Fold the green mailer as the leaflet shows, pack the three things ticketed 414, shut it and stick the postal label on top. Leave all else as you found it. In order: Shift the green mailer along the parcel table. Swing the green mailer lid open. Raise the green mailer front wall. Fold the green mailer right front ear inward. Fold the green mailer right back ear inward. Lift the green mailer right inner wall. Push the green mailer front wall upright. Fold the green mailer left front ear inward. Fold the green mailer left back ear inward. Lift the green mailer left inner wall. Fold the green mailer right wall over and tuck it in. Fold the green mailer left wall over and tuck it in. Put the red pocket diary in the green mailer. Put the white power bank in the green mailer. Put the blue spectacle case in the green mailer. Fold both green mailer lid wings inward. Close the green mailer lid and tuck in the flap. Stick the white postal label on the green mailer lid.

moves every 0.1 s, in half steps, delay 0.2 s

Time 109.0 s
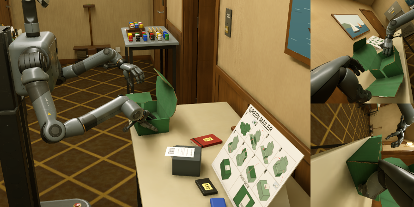C521 R498699671569571516478500598004t516538622i525558623m506559623r486559621e394669601 L469671760537587467438550561056t516489624i527417625m506417625r484417621e354663783

L495558553496512486500
L501526523498506493500
R505518497
hold
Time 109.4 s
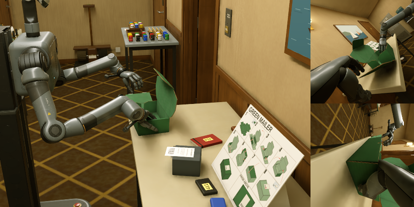C521 R498699671569571515478500598004t515538622i525558623m506559623r486559621e394669601 L468684773544580460451559564056t516489624i527417625m506417625r484417621e354665781

hold
hold
hold
L502502501
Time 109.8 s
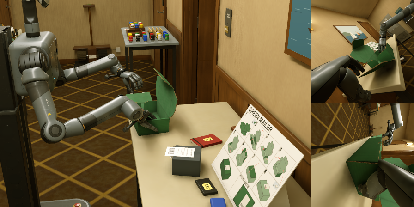C521 R498699671569571515478500598004t516538622i525558623m506559623r486559621e394669601 L468684772544580460451559564056t516489624i527417625m506417625r484417621e355665781

hold
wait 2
L501520503505498504500
L501538504508498507500
L499544502508498507500
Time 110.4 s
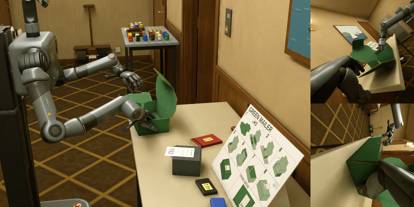C521 R498699671569571515478500598004t516538622i525558623m506559623r486559621e394669601 L468684773544581460451559564056t516489624i527417625m506417625r484417621e355665781

L501538496506498506500
L508530475501498503500
L515516455497502497500
L519494445492504493500
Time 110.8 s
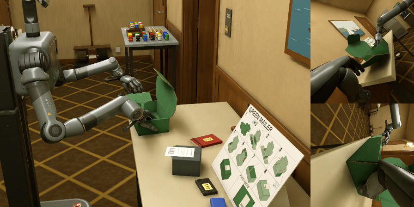C521 R498699671569571515478500598004t516538622i525558623m506559623r486559621e394669601 L467693773541584465447553566056t516489624i527417625m506417625r484417621e354665780

L519474445488504492500
L518462447489504490500
L517458449489504490500
L517458449487504489500
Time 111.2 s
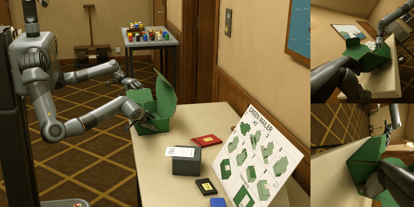C521 R498699671569571516478500597004t516538622i525558623m506559623r486559621e394669601 L470690761544579459452560564056t516489624i527417625m506417625r484417621e355668776

L518462447487504489500
L521472444490506492500
L523482438495508496500
L524490434497508497500
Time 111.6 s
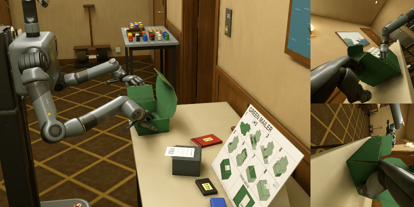C521 R498699671569571516478500597004t516538622i525559623m506559623r486559621e394669601 L473681749549572450459569559056t516489624i527417625m506417625r484417621e357670772

R505520497500500494500 L525496432496510499500
L525504439503516503500
L525514445511522506500
L526518454516526510500
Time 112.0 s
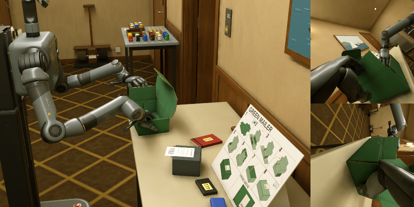C521 R498699671569570516478500597004t516539622i525559623m506559623r486559621e394669601 L478678735546570445465571561055t516489624i527418625m506417625r484417621e362671769

L523520463520526511500
L519520475524524510500i500497500
L517520482527520507500
L515518488532514500500i500497501
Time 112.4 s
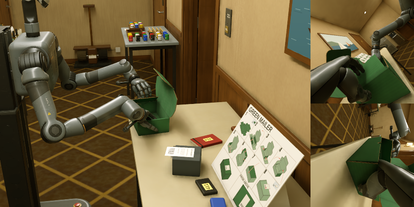C521 R498699671569570515478501597004t516538622i525558623m506559623r486559621e394669601 L481682727532579447473561575055t516489624i527419624m506417625r484417621e374668772

L514518490534508493500
L513518492535502489500
L511518493535498489500
L508514496535494489500i500501500
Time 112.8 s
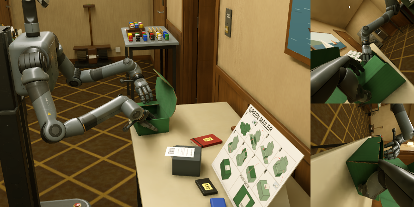C521 R498699671569571514478501598004t515538622i525558623m506559623r486559621e394669601 L483686725529589464482542589057t516489624i527415625m506417625r484417621e382664775

L505514497536490487500i500502499
L504518501531490483500i500503499
L503522503529492478500t500497500i500501500m500503500r500503500e470514494
L503528505527492475500t500491500i499505500m500509500r501508500
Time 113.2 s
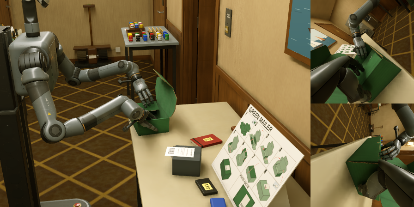C521 R498699671569571514479502598004t515538622i525558623m506559623r486559621e394669601 L484688725539591489480520596057t516489624i527415625m506417625r484417621e381663777

L501534504526492473500t500497500i500502500m500501500r500504500
L501534504524494474500t501496500i500504500m500499500r500502500
L499532504523496476500t501495499i499507500m500500499
L501526503516498484500r500503500
